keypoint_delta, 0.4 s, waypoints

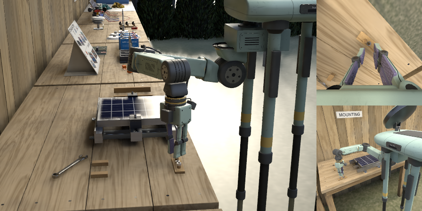R 47 541 1248, 0 100 0, 71 0 -70, 23. Base. Camera 599, 0 31 95, 100 1 0

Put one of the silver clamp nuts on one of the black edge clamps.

R506515507488499475512499525 B500500500
